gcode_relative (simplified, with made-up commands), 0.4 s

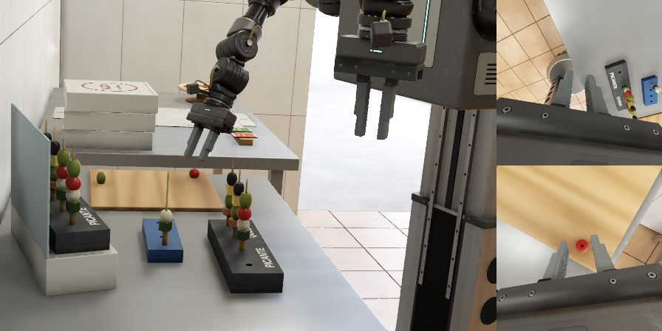R 271 -491 66, 47 17 -87, 34 -94 0, 35. L 421 299 299, 0 0 -100, 57 -82 0, 20. Camera 1108 1099 490, -51 -83 -24, -86 51 7

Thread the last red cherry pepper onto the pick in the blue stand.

T1 G91 G1 X2.1 Y0.4 Z-7.6
